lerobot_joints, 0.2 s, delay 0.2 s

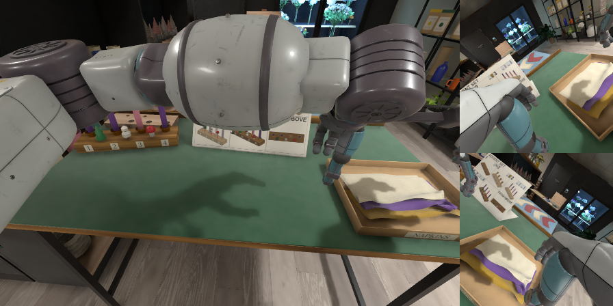R joints 123 97 -79 117 85 -56 12, 630 -529 150, 9 0 -100, 98 18 9, 72, tips 21 12 153, 30 104 155, 6 104 155. L joints 131 14 -84 115 59 -95 89, 629 -187 160, 4 0 -100, -98 18 -4, 78, tips 21 -9 153, 30 -107 155, 6 -107 155. Torso joints 286. Base. Head 4 37. Camera 262 6 450, 80 6 -60, 7 -100 0
{"right_j1.pos": 122.8, "right_j2.pos": 96.6, "right_j3.pos": -78.6, "right_j4.pos": 116.8, "right_j5.pos": 85.1, "right_j6.pos": -56.0, "right_j7.pos": 12.1, "right_grip.pos": 61, "right_thumb_x.pos": 21.1, "right_thumb_y.pos": 11.7, "right_thumb_z.pos": 153.2, "right_index_x.pos": 29.8, "right_index_y.pos": 104.5, "right_index_z.pos": 154.5, "right_middle_x.pos": 5.8, "right_middle_y.pos": 104.2, "right_middle_z.pos": 154.8, "left_j1.pos": 131.2, "left_j2.pos": 13.9, "left_j3.pos": -84.2, "left_j4.pos": 115.4, "left_j5.pos": 58.6, "left_j6.pos": -94.8, "left_j7.pos": 88.6, "left_grip.pos": 65, "left_thumb_x.pos": 20.8, "left_thumb_y.pos": -9.4, "left_thumb_z.pos": 153.0, "left_index_x.pos": 30.1, "left_index_y.pos": -107.2, "left_index_z.pos": 154.7, "left_middle_x.pos": 5.7, "left_middle_y.pos": -107.4, "left_middle_z.pos": 154.5, "t1.pos": 286.3, "forward.pos": 0.0, "left.pos": 0.0, "turn_left.pos": 0.0, "pan.pos": 4.0, "tilt.pos": 37.0}

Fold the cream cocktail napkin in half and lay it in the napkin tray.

{"right_j1.pos": 123.4, "right_j2.pos": 97.0, "right_j3.pos": -77.7, "right_j4.pos": 117.2, "right_j5.pos": 86.4, "right_j6.pos": -58.2, "right_j7.pos": 11.8, "right_grip.pos": 65, "right_thumb_x.pos": 21.1, "right_thumb_y.pos": 9.7, "right_thumb_z.pos": 153.2, "right_index_x.pos": 29.9, "right_index_y.pos": 106.6, "right_index_z.pos": 154.5, "right_middle_x.pos": 5.7, "right_middle_y.pos": 106.6, "right_middle_z.pos": 154.8, "left_j1.pos": 130.8, "left_j2.pos": 24.6, "left_j3.pos": -82.8, "left_j4.pos": 122.7, "left_j5.pos": 60.7, "left_j6.pos": -93.9, "left_j7.pos": 85.2, "left_grip.pos": 71, "left_thumb_x.pos": 21.5, "left_thumb_y.pos": -6.4, "left_thumb_z.pos": 153.0, "left_index_x.pos": 29.6, "left_index_y.pos": -109.8, "left_index_z.pos": 154.8, "left_middle_x.pos": 5.7, "left_middle_y.pos": -109.9, "left_middle_z.pos": 154.5, "t1.pos": 285.9, "forward.pos": 0.0, "left.pos": -0.1, "turn_left.pos": 0.0, "pan.pos": 4.0, "tilt.pos": 37.0}
